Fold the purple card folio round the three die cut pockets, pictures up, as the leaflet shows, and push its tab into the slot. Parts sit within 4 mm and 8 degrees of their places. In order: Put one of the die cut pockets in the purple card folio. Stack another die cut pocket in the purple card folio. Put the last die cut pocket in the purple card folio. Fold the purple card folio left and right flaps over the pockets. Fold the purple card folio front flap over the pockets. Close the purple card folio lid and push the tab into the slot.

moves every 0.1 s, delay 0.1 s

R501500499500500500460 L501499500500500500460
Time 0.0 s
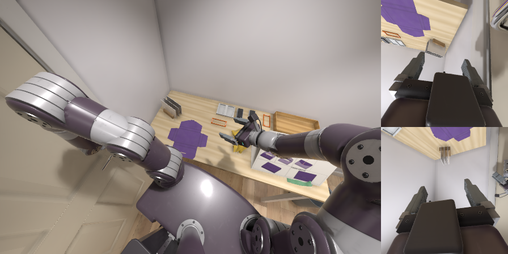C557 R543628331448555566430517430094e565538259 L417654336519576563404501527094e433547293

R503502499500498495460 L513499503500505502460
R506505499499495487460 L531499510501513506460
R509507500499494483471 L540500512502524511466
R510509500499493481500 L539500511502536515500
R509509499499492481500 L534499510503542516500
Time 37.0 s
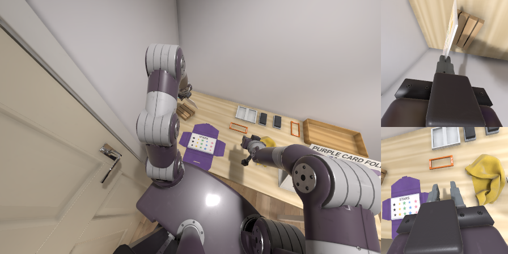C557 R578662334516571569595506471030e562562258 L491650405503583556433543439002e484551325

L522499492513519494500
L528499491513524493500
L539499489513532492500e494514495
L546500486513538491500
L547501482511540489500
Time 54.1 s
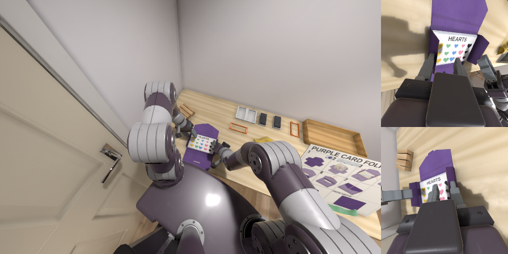C557 R537683337485568572585546474030e549578275 L504684349545588488585453474050e478572323

R486503503 L514503495
R487504503 L513505495
R488507503 L512507495
R489509503 L512508495
R492508501 L509508496
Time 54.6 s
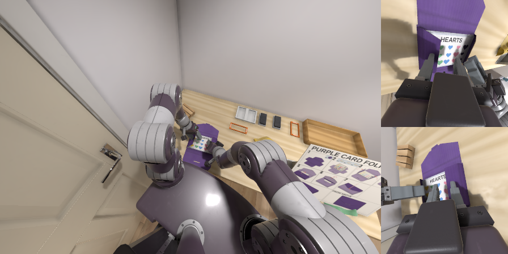C557 R530687339485568572585546474030e544582277 L511688347545588488584453474050e482575323

R493506500 L507507497
R496507500 L504507498e503504506
R499507499 L501507498e501504508
R500506499 L500506499
R501505499 L500505499
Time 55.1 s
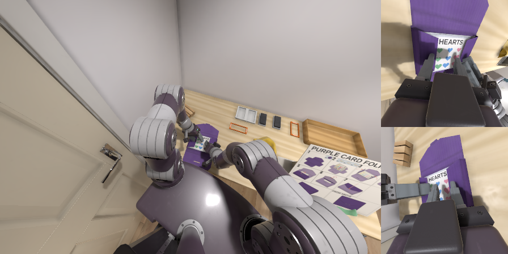C557 R528691340485568572585546474030e543586278 L513692346545588488584453474050e483578326

hold
L500502499
R503501498 L498501500
R505501497 L496501501
R507501497 L493501501
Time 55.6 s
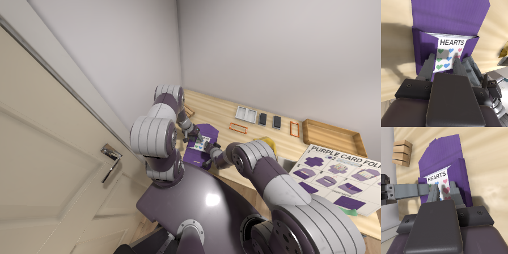C557 R529691339485567572585547475029e543586279 L512692347546588488584453474048e483578326

R508501496499500500500 L492501502
R508501496 L492502502
R507501497 L492502502
R505501498 L495501501
R503500499
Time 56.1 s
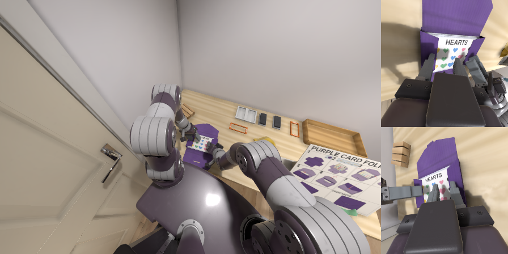C557 R532691338484568572585547474029e546586279 L508692348545588488584453474050e481578327

R502497499 L500498499
R501495499 L501495499
R499495500 L501494499501499502500
R497497500 L501494499502499504500
R497499500 L500495499502500506500
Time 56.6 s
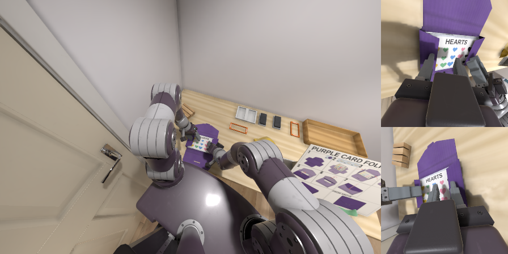C557 R531690338485568572585547474030e545584278 L509690348542590490586457474050e482575325

R498500500 L499495500502501508500
R499502500 L498495500503500509500
R500504499 L497495500503500508500
R501504499 L497496500502500506500
R501503498 L498498500
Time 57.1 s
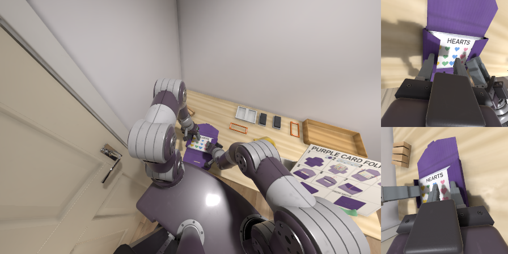C557 R531691339485568572585547474029e545586279 L507688348529595493591470472050e485570324

L500500500500500501500
R500502499
L500499499
hold
hold
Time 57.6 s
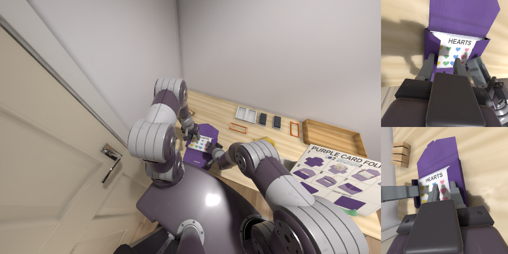C557 R531691339485568572585547474029e545586279 L507688348529596493592471472050e485570324

L501499499500500500540
L501499499500500500540
L500499500500500500540
L500499500500500500515
hold
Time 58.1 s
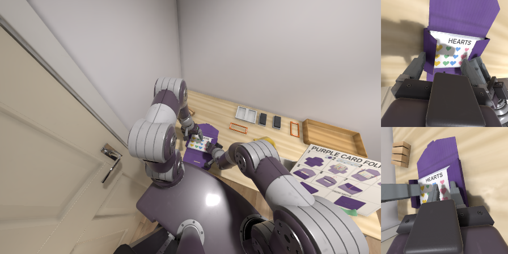C557 R531691339485568572585547474029e545586279 L507688348529596493592471472094e485570324

hold
L503498500501500501500
L509495502501500503500
L514494505501500504500
L517497507502500505500
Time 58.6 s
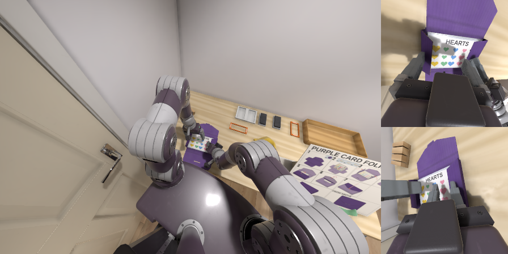C557 R531691339485568572585547474029e545586279 L511686350524597494593475472094e489568324

L519500508502500506500
L519504509502500507500
L517507509503500506500
L515508507503500506500
L513508504502500506500
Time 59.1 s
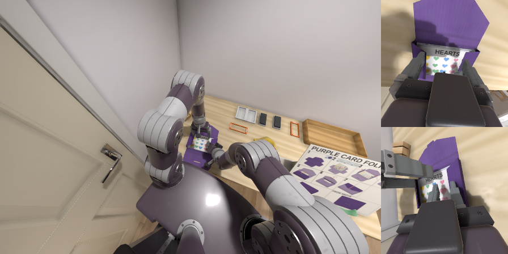C557 R531691339485568572585547474029e545586279 L520689354512599498595488472094e501569329

L510509501502500505500
L507508500
L505506499501500501500
L502505499
L499505499501500501500
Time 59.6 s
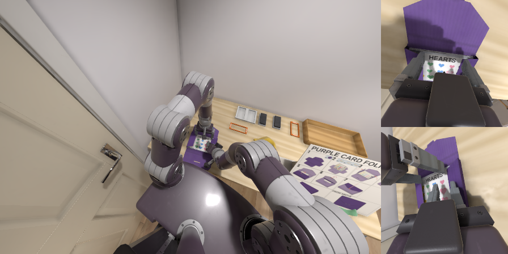C557 R530691339485568572585547474029e544586279 L523694355507600500596494471094e507572332

L498505499501500502500
L499505499
L499505500501500502500
L499505500501500504500
L500504499501500503500
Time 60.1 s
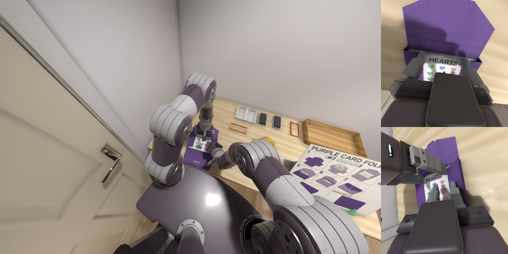C557 R530691339485568572585547474029e544586279 L523696355501600501596499471094e509574333

hold
L500503499500500500500
hold
hold
hold
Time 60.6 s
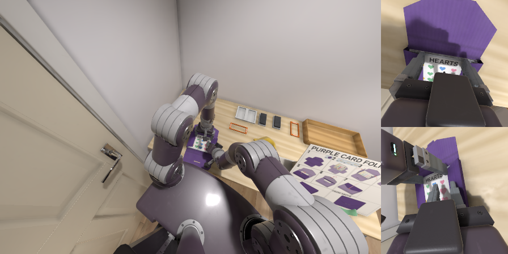C557 R531691339485568572585547474029e545586279 L523696355500600502596500471094e510574333

R499492494500493497500
R497483488500485494500
R496484485501479492500e511484488
R495491484502475490500 L501502500
R495495482502474489500 L502502504
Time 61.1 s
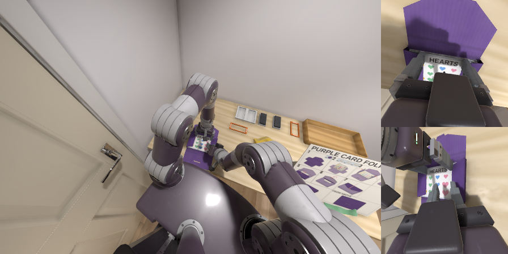C557 R529685333473569567593536501030e549580275 L523696355500600502596500471094e510574333

R494496482503474490500 L504503510
R494498482503473491500 L505503513
R494500482503473491500 L503503511
R494502481503473491500 L502503507
R493504481503473492500 L501503502
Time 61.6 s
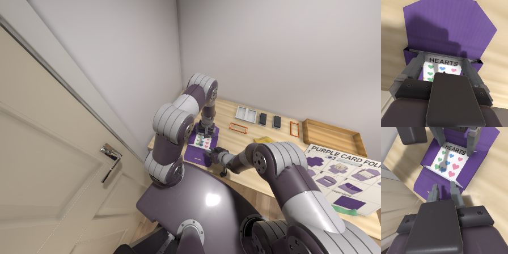C557 R525685322454572551583515554030e553577274 L524696360500600501596500471094e510576335

R493506481504473492500
R494507482505473493500 L500503500
R494507482504473494500
R494507482504473494500
R494507482505473494500
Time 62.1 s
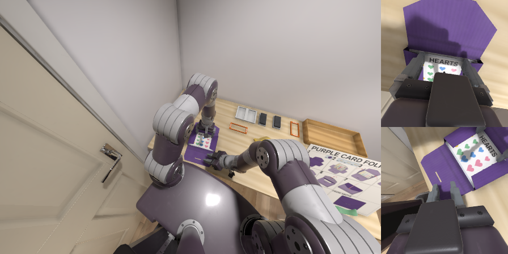C557 R522689312442576531546499589030e556578278 L524696360500600501596500471094e510575335

R495507483505475496500
R497504489502484498500
hold
R500500499500500500500
hold
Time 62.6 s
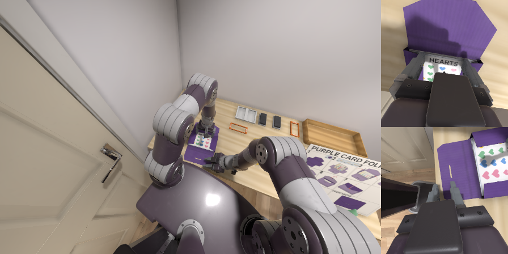C557 R521691308439576522528495596030e557580280 L524696360500600501596500471094e510575335

hold
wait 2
R500505500501500499500
R501511499
R501511500
R501509501
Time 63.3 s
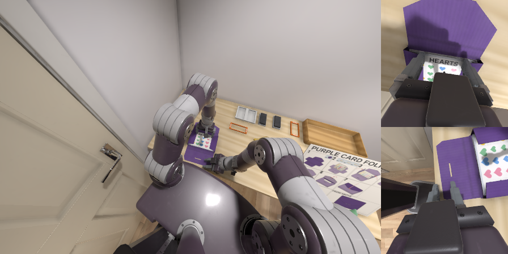C557 R521695308440577523529494596030e557583280 L524696360500600502596500471094e510575335

R501507500
R500504500
R500502500
hold
hold
R500500501
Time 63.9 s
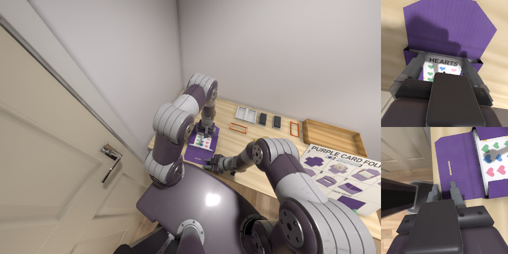C557 R521697308440577523529494596030e557585281 L524696360500600502596500471094e510576335

R500499502
R501499502
R501500502
hold
R500499501
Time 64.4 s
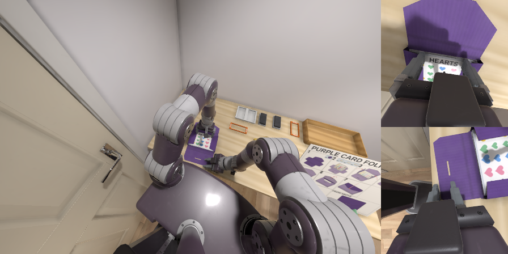C557 R521697309440577523529494596030e557585282 L524696360500600502596500471094e510575335

R500499501
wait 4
R500500501
hold
hold
R500500501
hold
R500499501
hold
R500497502
R500496501501500500500
R499497499503500499500
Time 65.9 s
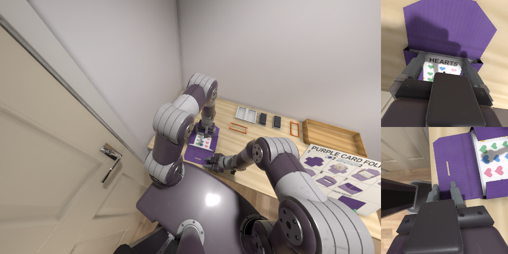C557 R521696310440577523528494596030e557584282 L524696360500600502596500471094e510575335

R499499497505500499500
R499501497
R500503498
R501503501
R501501503
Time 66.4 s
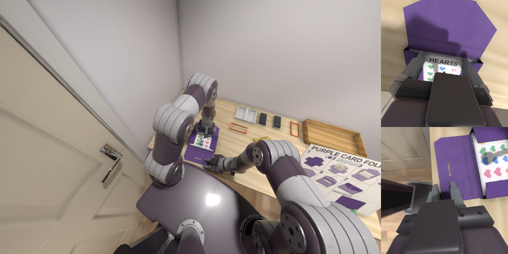C557 R521696309441576526528489595030e557585280 L524696360500600502596500471094e510575335

R501500503
hold
R500499501e499499496
R500497501
R500493501502500499500
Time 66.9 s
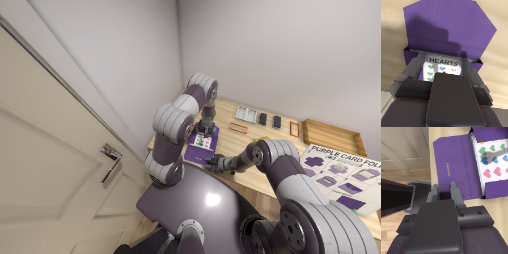C557 R521695310441576526528490595030e557584280 L524696360500600502596500471094e510575335

R500490501504500499500
R500488502506500498500
R500488502507500498500
R500492502505500499500
hold
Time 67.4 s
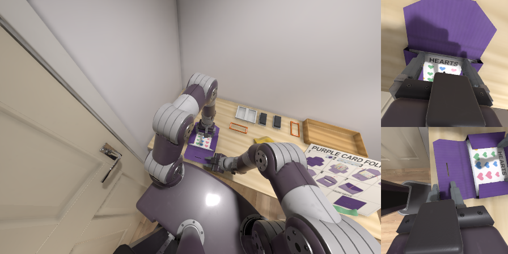C557 R522690310443575533528480594030e556580275 L524696361500600502596500471094e510575335

hold
hold
R501491503505500499500e499493497
R501483505509500497500
R502481507512500496500
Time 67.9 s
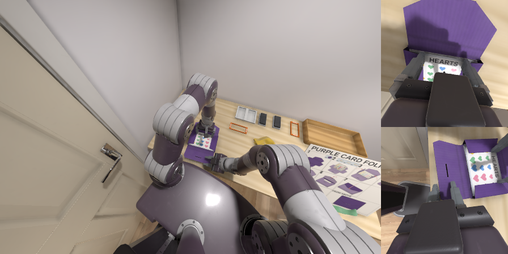C557 R522688311444574538527474593030e556579272 L524697361500600502596500471094e510576335

R502482509514500496500
R503482511514500496500
R504483513511500497500
R505484515507500498500
R506487517
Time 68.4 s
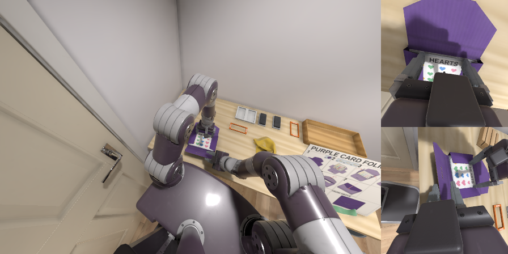C557 R524678318449568553525453585030e555574265 L524697361500600502596500472094e510576335

R508489520
R510492523
R510495523501500500500
R509497523502501499500
R508499521504501498500
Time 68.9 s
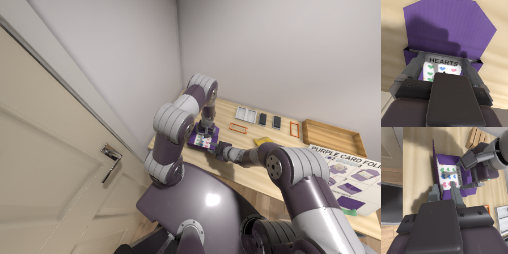C557 R529675331449567554525451584030e558573270 L524697360500600502596500472094e510576335

R508502519506500498500
R508505516509500498500
R507507513511500497500
R506510512513500496500
R505512510514501496500
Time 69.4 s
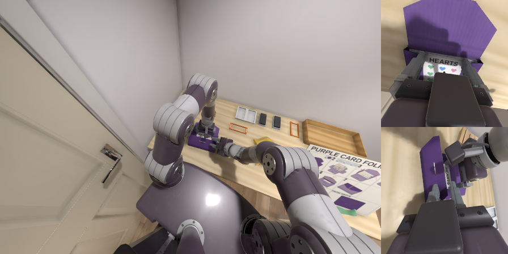C557 R532679339452558566521435573030e559582272 L524697360500600502596500472094e510576335

R503514504510501496500
R501515499505501498500
R500510497
hold
hold
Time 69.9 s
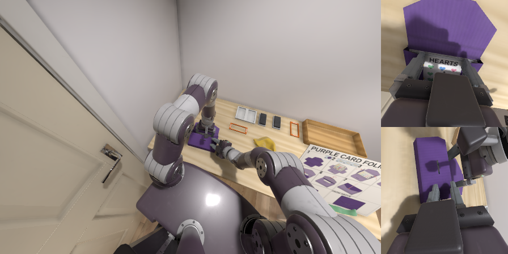C557 R533684340454554571520429567029e559589273 L524697360500600502596500472094e510576335

R499506498493500501471e501497509 Le501503500
R498511497487500504500e502495518 Le500503499
R497513498484500505500
R498512500483500505500
R499512500482500505500
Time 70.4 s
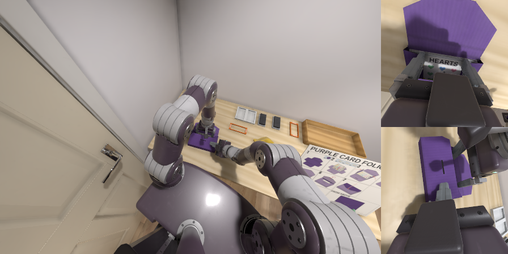C557 R532690339450565557524448582000e560588281 L524698360500600502596500472094e510577335

R500510500484500505500
R501506500490500503500
R500503500
R500502498
hold
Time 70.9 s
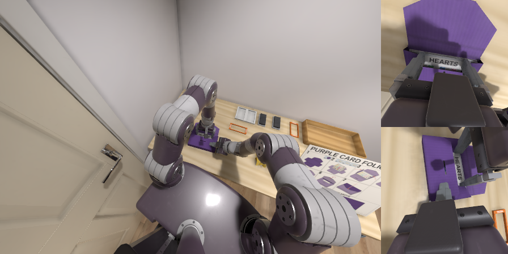C557 R532693340446571546526463589000e562588286 L524698361500600502596500472094e510577335

R499502497
R499502496
hold
hold
hold
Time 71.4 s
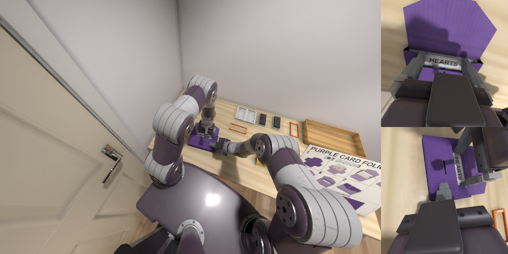C557 R532693339447571546527462589000e562588286 L524698360500600502596500472094e510577335

hold
R499501496
hold
R499502496
hold
hold
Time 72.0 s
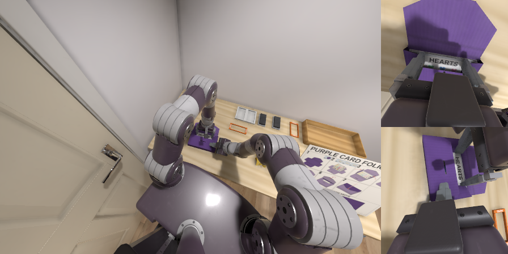C557 R532693339447571546527462589000e562588286 L524698360500600502596500472094e510577335

hold
R499503497 L501490501508499495460
R500504498 L502478504515499490460
L502480504514499491460
R500504498 L502490504511499494474
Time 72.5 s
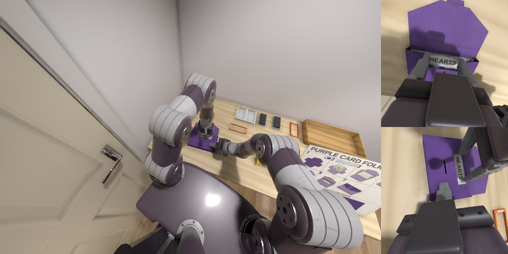C557 R532693339446571546527462589000e562588286 L525691362510598518596495472047e506571330

L502495505509499495500
L502496504509498496500
L503496503509499495500
L505496501508500493500
L502494506512501493500
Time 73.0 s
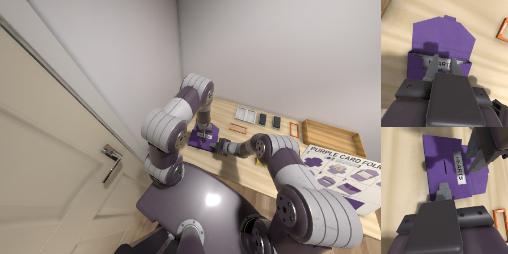C557 R532693339446571546526462589000e562588286 L527689364520592534596489473030e504571326

L501492513519507492500
L504491517523515491500
L507490518522522492500
L509490518518528494500
L510491518516531495500
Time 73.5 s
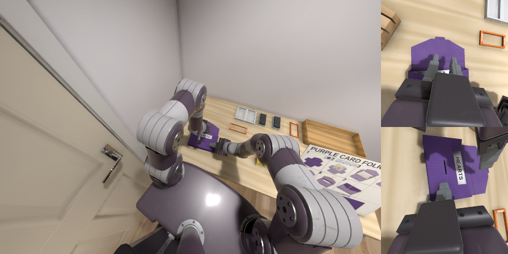C557 R532693339446571546526462589000e562588286 L529685372543572554583491445030e497576329

L509494516513532496500
L508498515509534498500
L507502514506534501500
L506506512503534504500
L505510511500534507500
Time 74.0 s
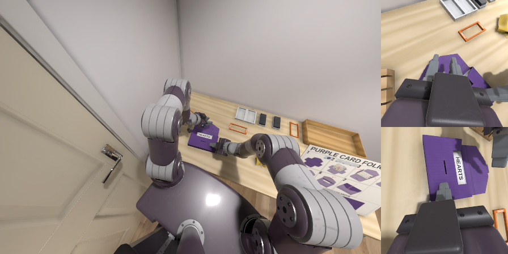C557 R532693339446571546526462589000e562588286 L534684381573562528534502406030e487584343

L502513511498532511500
L501513510496531515500
L501513508495529518500
L499512508496523518500
L498506504498511511500
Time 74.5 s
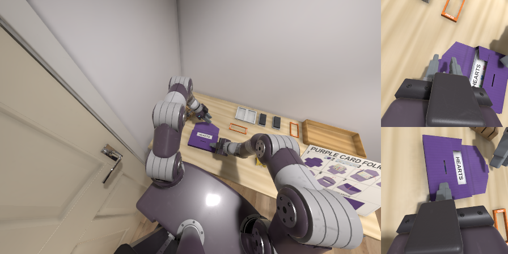C557 R532693338446571546526463589000e562588285 L535691387558579482476496403030e493593355

L499501500
hold
hold
L503508498501500500500
L505517497
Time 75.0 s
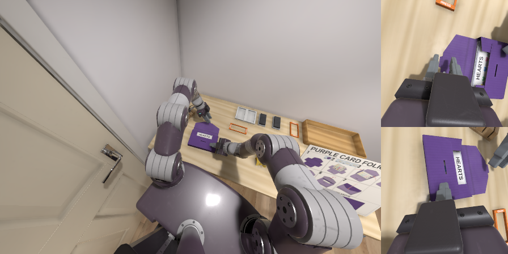C557 R532693339446571546526462589000e562588286 L535694387552583478471493405030e495594355

L504515498501500500500
L501510498
L500506498
L500505498
hold
